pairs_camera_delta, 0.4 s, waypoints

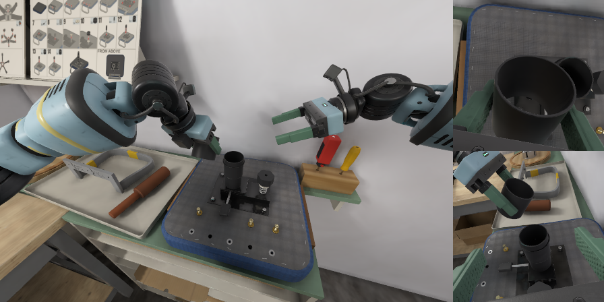R 135 -58 389, -90 25 36, 16 -57 81, 100. L -59 -10 431, 30 45 84, 89 18 -41, 66. Base. Head 0 35. Camera 486, 0 -82 -57

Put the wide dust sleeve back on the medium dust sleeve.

R: position x=+0 y=+0 z=+0 | L: position x=+35 y=-13 z=-1 rotation rx=+16.2 ry=+26.9 rz=+2.8 grip=-10 | base forward=+0 left=+0 turn_left=+0.0
